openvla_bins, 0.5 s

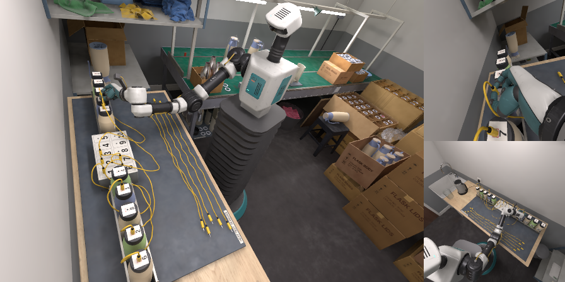R -532 -210 1013, -92 38 10, -23 -72 66, 0, tips 17 37 105, 19 57 108, 7 45 63, -10 41 57, -22 41 51. Base. Camera 870, 21 -70 -68

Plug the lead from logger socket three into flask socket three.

127 132 132 131 125 133 0 129 130 126 128 127 127 128 128 128 128 129 127 128 128 128 128 128 128
